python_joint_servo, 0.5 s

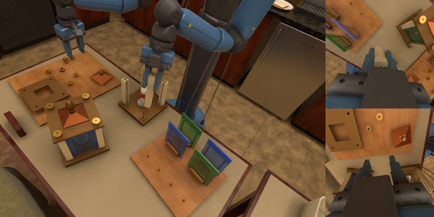R joints 11 12 94 0 -106 80, 499 -294 222, 0 0 -100, -100 1 0, 45. L joints -25 3 117 -14 -105 45, 469 93 295, 32 12 -94, 42 -91 3, 26. Torso joints 836. Base. Camera 847 386 765, -55 -33 -77, -64 75 13
right.servo_j([0.183, 0.210, 1.641, -0.001, -1.856, 1.400])
right.gripper.move(0.045)
left.servo_j([-0.438, 0.055, 2.035, -0.253, -1.834, 0.780])
left.gripper.move(0.026)
torso.move(0.836)
base.move(0.000, 0.000, 0.000)

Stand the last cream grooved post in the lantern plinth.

left.servo_j([-0.533, -0.014, 2.179, -0.146, -1.830, 0.455])
left.gripper.move(0.000)
